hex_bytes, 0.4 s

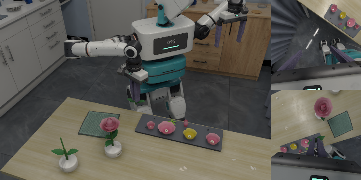R -27 727 918, 1 100 1, -68 0 74, 10. L 467 596 1208, 0 100 0, -94 0 -35, 128. Base. Camera 994, -2 59 80, 100 4 0

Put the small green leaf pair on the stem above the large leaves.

CB78317017F97ED77CEF4800800800800800800000800800800
